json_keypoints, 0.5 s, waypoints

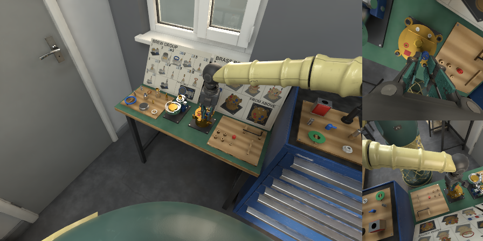R 716 203 853, 0 0 -100, 12 -99 0, 18. Camera 120 37 1471, 60 31 -74, 46 -89 0
{"arm": {"points": [715.7, 203.3, 972.8, 713.6, 222.4, 852.8, 718.2, 184.6, 852.8]}}

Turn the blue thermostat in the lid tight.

{"arm": {"points": [725.2, 189.9, 972.7, 707.1, 202.2, 852.8, 741.8, 177.1, 852.6]}}
